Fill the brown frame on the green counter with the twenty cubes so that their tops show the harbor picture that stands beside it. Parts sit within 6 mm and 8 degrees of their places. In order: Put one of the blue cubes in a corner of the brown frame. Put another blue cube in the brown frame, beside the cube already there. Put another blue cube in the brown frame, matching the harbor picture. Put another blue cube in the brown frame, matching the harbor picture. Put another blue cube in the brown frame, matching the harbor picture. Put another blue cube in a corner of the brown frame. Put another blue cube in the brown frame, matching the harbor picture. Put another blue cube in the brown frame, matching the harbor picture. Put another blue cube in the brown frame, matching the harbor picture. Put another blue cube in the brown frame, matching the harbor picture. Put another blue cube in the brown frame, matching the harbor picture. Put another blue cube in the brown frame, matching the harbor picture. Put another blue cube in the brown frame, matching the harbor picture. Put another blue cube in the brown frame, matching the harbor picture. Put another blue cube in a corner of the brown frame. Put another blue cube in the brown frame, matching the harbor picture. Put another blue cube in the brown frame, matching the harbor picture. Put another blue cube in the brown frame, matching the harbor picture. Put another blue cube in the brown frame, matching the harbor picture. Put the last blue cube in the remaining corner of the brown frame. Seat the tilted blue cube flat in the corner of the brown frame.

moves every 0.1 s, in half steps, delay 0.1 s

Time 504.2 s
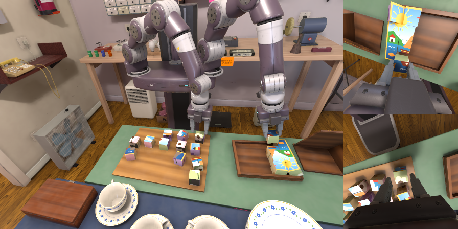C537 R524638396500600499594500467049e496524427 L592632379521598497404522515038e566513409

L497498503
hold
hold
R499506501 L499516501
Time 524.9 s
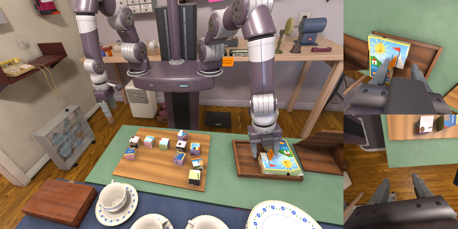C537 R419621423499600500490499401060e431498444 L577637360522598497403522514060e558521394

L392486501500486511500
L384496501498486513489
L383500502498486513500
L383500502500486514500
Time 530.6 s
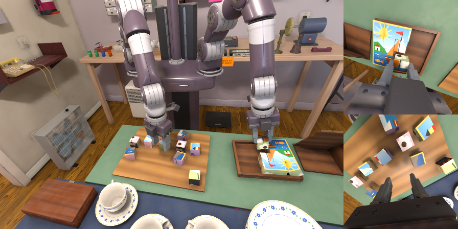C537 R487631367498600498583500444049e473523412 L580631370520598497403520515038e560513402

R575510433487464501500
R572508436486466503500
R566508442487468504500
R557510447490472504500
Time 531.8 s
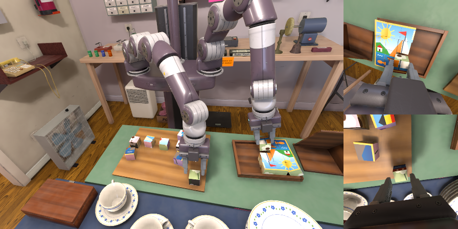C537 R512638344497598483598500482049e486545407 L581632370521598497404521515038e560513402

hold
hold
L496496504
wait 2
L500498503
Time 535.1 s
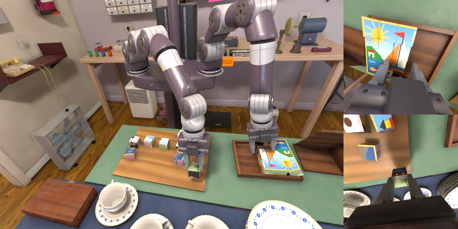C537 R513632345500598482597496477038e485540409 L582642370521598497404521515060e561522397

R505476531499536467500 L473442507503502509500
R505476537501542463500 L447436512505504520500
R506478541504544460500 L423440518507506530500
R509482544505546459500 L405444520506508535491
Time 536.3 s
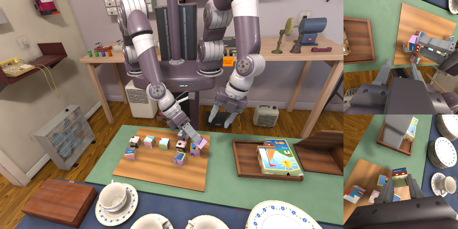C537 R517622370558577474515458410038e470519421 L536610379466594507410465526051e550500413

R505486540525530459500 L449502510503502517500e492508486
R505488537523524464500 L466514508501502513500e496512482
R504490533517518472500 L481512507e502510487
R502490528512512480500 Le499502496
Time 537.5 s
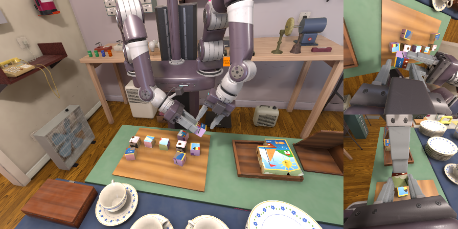C537 R519618381575560472480480404038e466520424 L525613381455589508415455527051e548502410

L483524505
L490512504500500500500
hold
L500498503
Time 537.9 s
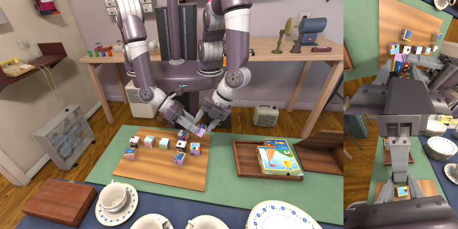C537 R519618381575560472481480404038e466520424 L523617381455589509415454527051e547504407

L500498503500500500460
L499498501500500500460
L499498501500500500460
L499498501500500500490
L500498503500500500490
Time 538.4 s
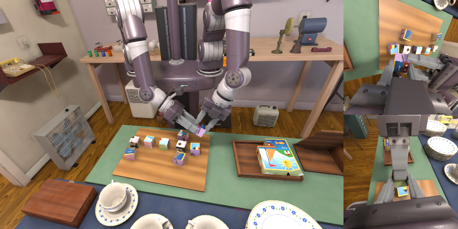C537 R519618381575560472480480404038e466520424 L523617381455589509416454527038e547504407

L500498503500500500490
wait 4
R499498501499500499511
hold
L499498501
hold
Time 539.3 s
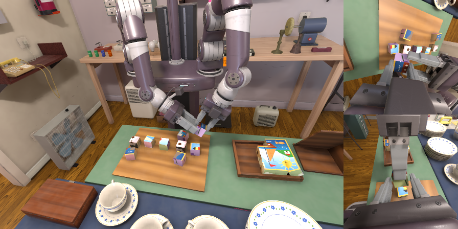C537 R519618381576559472480480404049e466520424 L523617381455589509416454527038e547504407

R493492504
R481484510
R463476516499500504511 L504492501500496500500
R443472524498498510500 L516484502501492499500
R423478533498494516500 L530484502506484494500
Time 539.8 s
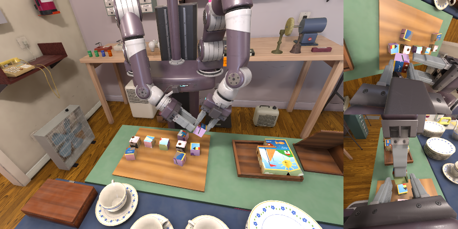C537 R513615383574561472481479404060e462515427 L524616381454589508415454526038e548503408

R409494541498490524500 L542494501509474492500
R397508546499488531500 L552506499512462489500
R395512546499486531500 L561514502514454489500
R395512546499484531500 L569516503516448488500
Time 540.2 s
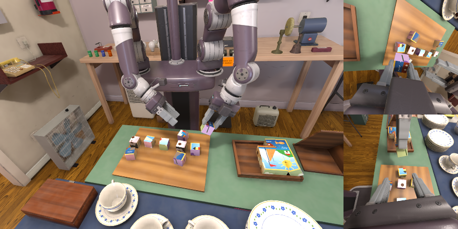C537 R496614390566571475490475404060e455509432 L531615381457590506410457508038e551502410

R395512546501484533500 L572516503516446488500
R395512546502484534500 L574516501516444488500
R393512548502484534500 L575518503514442489500
R392512549504484533500 L575518503513442487500
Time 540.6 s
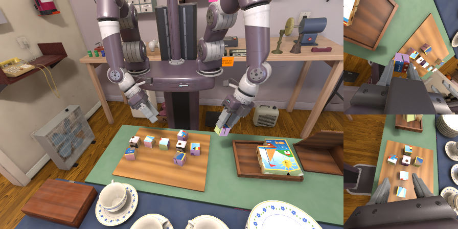C537 R474616399552583481506474404060e446504438 L546619381463593501412465468038e558504410

R393510548504484533500 L574518501512442489500
R390510548504482533500 L574516501510442490500
R392510546505482531500 L573516504509442492500
R393510548507482530500 L573516504509442492500
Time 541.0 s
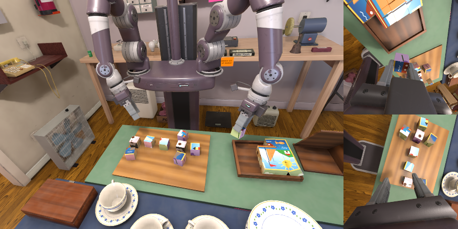C537 R451618408534593487523478405060e440500442 L562623381470595495432475431038e566506410

R393510548507482530500 L574516501509444494500
R399510545507484530500 L568516501507446496500
R409508541508484528500 L559516501504452496500
R419506537508486523500 L545518501503462494500
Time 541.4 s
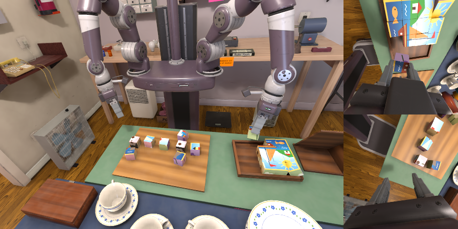C537 R429620417516599493538488408060e433499444 L577627382476597490465482408038e574508411

R430506531508488520500 L530522502501472496500
R443506527507492516500 L517520503501484499500
R456504520504494513500
R469502514 L501500501
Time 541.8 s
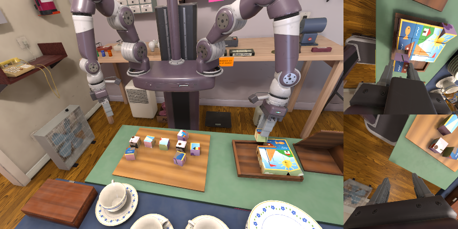C537 R414621424502600499547498412060e427499445 L584632382481597488485485402038e579512410

R483500508501498504500 L499496501499500499500
L499498501
R500498503
hold
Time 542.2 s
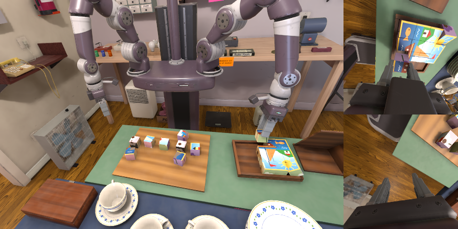C537 R411621425499600499548500412060e426499445 L584631382481597487485484402038e579512411

hold
L499516501
L499534501
L499534499
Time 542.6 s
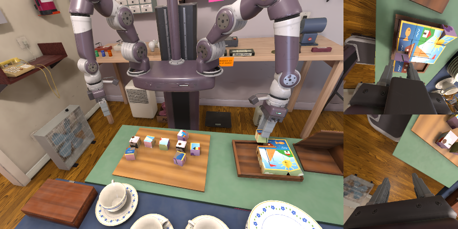C537 R411621425499600499548500412060e426499445 L584633382481597487485485402038e579513410

L499524496
L499516496
L500512500
L504510501
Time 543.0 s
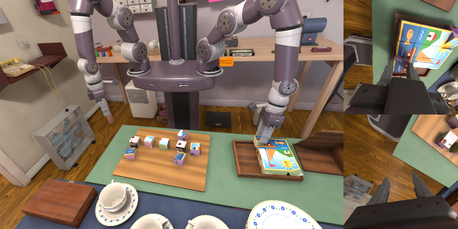C537 R411621425499600500548500412060e426499445 L584640381481597488485485402038e581519406

L506510500
L504508501
L501504501
hold
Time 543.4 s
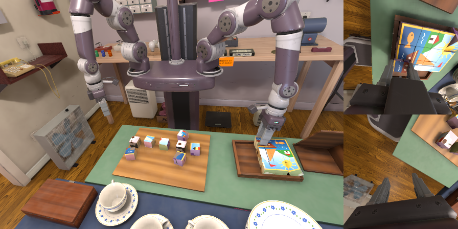C537 R411621425499600500548500412060e426499445 L585642381481597488485485402038e582520406

hold
L500498503
hold
L500498503500500500522
hold
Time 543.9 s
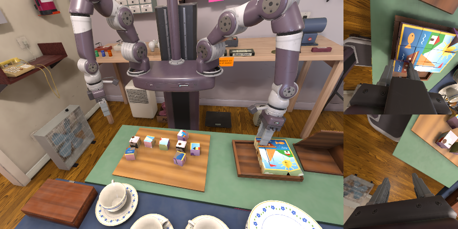C537 R411621425499600500548500412060e426499445 L585642381481597487485485402038e582520406

L499498501
hold
L499494501
L499476501
L491460503
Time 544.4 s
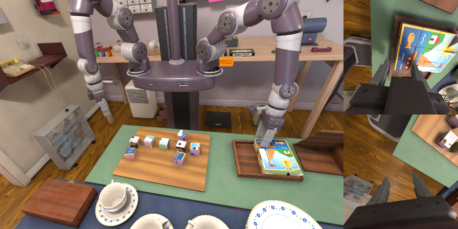C537 R411621425499600500548500412060e426499445 L585642381481597488485485402060e582520406

L463460508503500494500
L430470512506502489500
L405486514510504485500
L396496517510504485500
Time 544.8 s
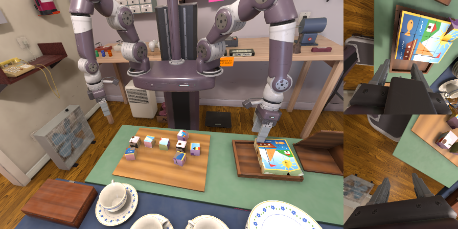C537 R411621425499600500548500412060e426499445 L578635382485598489484487402060e574513407

L406498515510504487500
L423498513509504489500
L432500513507504490500
L421500513506504492500
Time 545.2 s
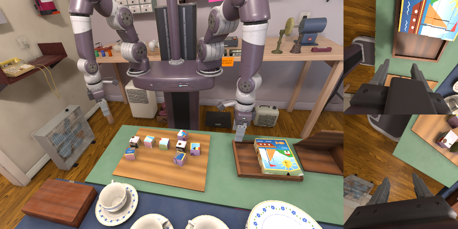C537 R411621425499600500548500412060e427499445 L557634385497600497479497402060e554509401

L402496514504504496500
L391496514503504497500
L387496512
L387496512500504500500
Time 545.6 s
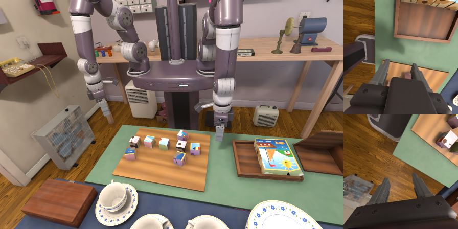C537 R411621425499600500548500412060e427499445 L539634387500600500476500403060e540509400

L387498515
L387500515500504503500
L387500515500504503489
L388498514500504500500
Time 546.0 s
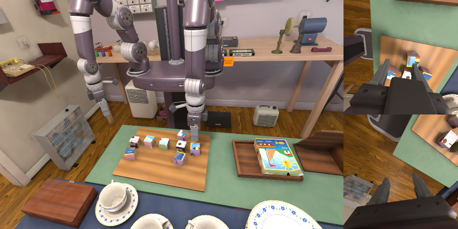C537 R411621425499600500548500412060e427499445 L513634390501600500473500404059e517510405

L388498514499504496500
L389498512496504493500
L391498514496504490500
L401498512496502490500
